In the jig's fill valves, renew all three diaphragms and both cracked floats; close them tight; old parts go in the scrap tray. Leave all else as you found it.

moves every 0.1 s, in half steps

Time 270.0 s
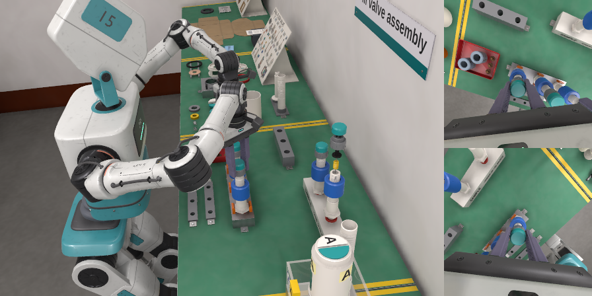C535 R495700502500600500415500448039e468639432 L492700554500600500546500411038e453632619

R502502501500602500500 L502500501500602500500
R500502500501602498500 L502500501501604498500
R500502500501602498500 L500500500501604498500e506514502
R502502501501602498500 L503500499501602498500
R502502501500602500500e491478503 L503500499501602498500
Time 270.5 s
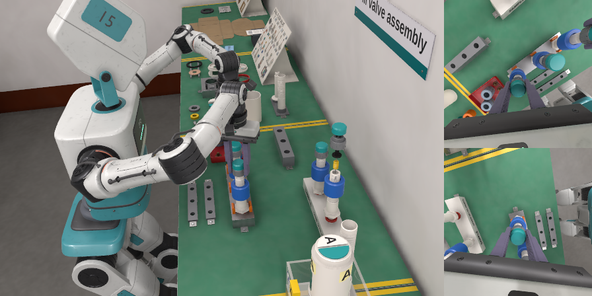C535 R495700502500600500409500542039e466634433 L492701554499600500451499413038e455637620

R502502501500602500500 L502500501501602498500
R500502500501604498500 L502500501499602497500e505514503
R500502500501604498500 L502500501499602497500
R502502501500602500500 L503500499501604498500
R502502501500602500500e487476508 L503500499501604498500e506512499
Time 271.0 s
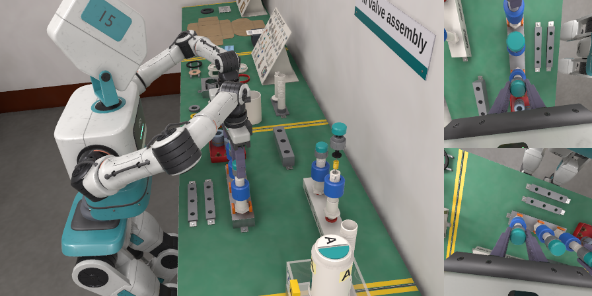C535 R495701502500600500485500599039e464629434 L492701555499600500400499494038e458642621

R501502498500602500500 L503500499499602497500
R500502500500602500500 L502500501499602497500
R500502500498602499500 L503500499499602497500e503512502
R500502500498602499500 L501500498499602497500
R501502498500602500500e483472515 L501500498498602499500
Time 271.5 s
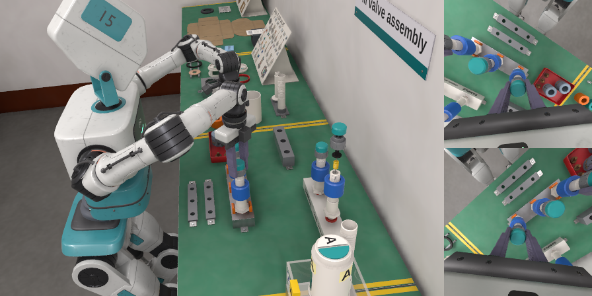C535 R495701502500600500567500574039e460622437 L492701555499600500432499573038e459646620

R501502498500604500500 L503500499498604499500
R500502500500604500500 L501500498498604499500e502508501
R500502500500594500511 L501500498498594499512
R500500500500558500500 L501500498498558499500
R500500500500520500500 L500500500498520499500
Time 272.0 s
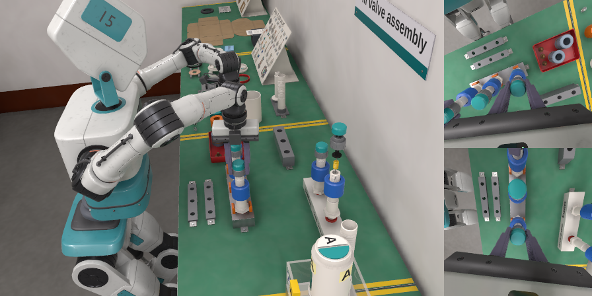C535 R495701502500600500599500489039e456615440 L492701555499600500519500598038e460649620

hold
hold
hold
R502500501500492500500 L500500500500492500500
R500500500500456500500 L500500500500456500500
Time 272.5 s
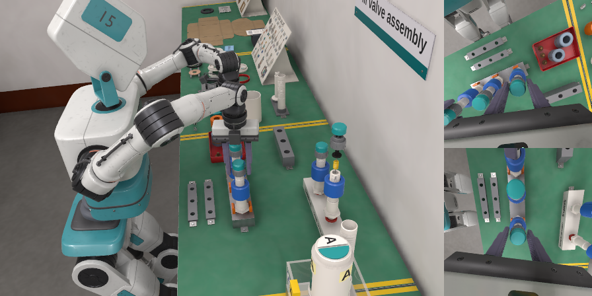C535 R495701502500600500599500490050e456615441 L492701555500600500518500598050e460649621

R500500500500418500500 L500500500500418500500
R500500500500400500500 L500500500500402500500e494484501
R501500498500398500500 L500500500500398500500
R500500500500398500500 L500500500500396500500
R500500500500398500500 L500502500500398500500e494484501
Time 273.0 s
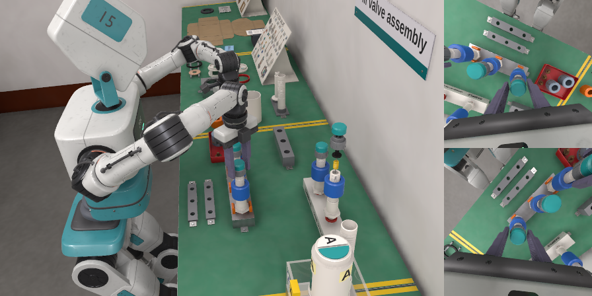C535 R495701502500600500570500572050e461623436 L492701554500600500434500575050e459646621

R500502500500398500500 L500500500500398500500
R500500500500398500500e510518492 L500498500500398500500
R500500500500398500500 L500500500500398500500
R500500500501398498500 L500500500500398500500e494482498
R500500500501398498500 L500500500499398502500
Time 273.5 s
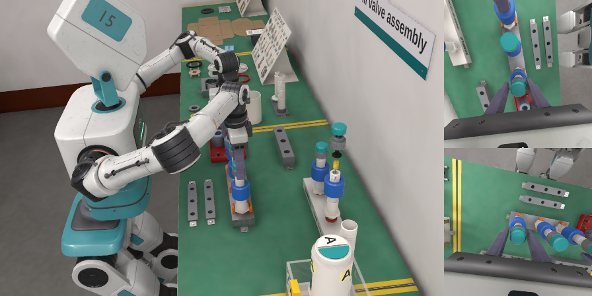C535 R495701502500600500479500598050e464629434 L492701555500600500401500487050e457642621

R500500500500398500500 L500500500500398500500e492480497
R500502500500398500500 L500502500500398500500
R500500500500398500500e508516498 L500500500500398500500
R500500500498398499500 L500500500499396502500
R499500502500398500500 L500500500499396502500e492480497
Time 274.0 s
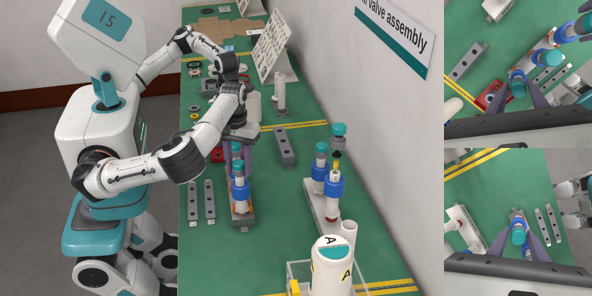C535 R495701502500600500407500536050e466635433 L492701554500600500457500410050e455637620

R500500500500398500500 L500500500500398500500
R500500500500398500500 L500498500500398500500
R500500500500396500500 L500500500500398500500e492478494
R500500500500398500500 L500500500500398500500
R500500500500398500500e504512501 L498500499500398500500
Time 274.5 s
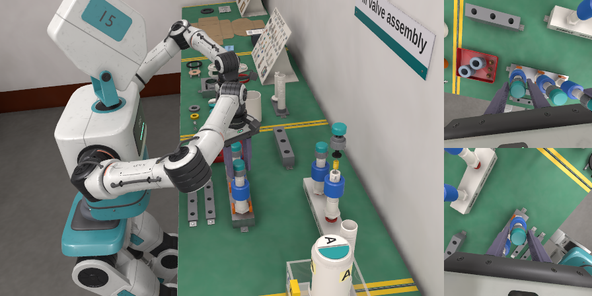C535 R495701502500600500418500442050e469641432 L492701555500600500551500414050e453631619

R500500500500398500500 L498500499500398500500e488478492
R500500500500398500500 L500500500500398500500
R500500500498398499500 L500498500500398500500e488476492
R502500501498398499500 L502500501500398500500
R500502500500404500500 L500500500498404499500
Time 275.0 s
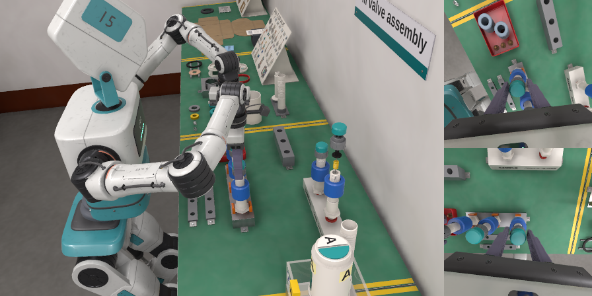C535 R495701502500600500503500400050e470645432 L492701554500600500600500496050e450625616

R500502500500440500500 L500500500500442500500e492484494
R500500500 L500500500500482500500
hold
R500500500500500500484 L500500500500500500484
hold
